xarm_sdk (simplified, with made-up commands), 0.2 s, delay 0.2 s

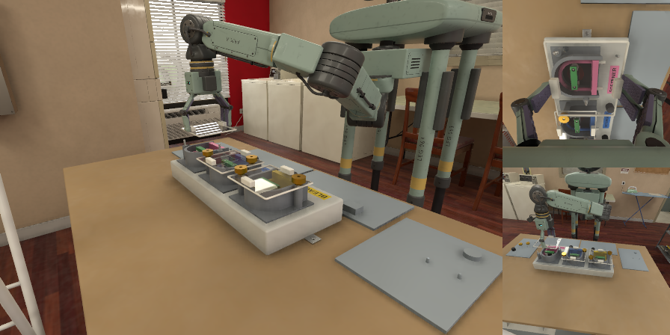R 689 -209 148, -1 -1 -100, -100 6 1, 107. Base. Camera 1073 501 309, -56 -75 -34, -79 61 -3
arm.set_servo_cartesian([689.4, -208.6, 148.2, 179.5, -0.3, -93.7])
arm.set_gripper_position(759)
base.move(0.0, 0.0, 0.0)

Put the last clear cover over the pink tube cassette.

arm.set_servo_cartesian([716.9, -201.8, 130.1, 180.0, -0.1, -93.7])
arm.set_gripper_position(691)
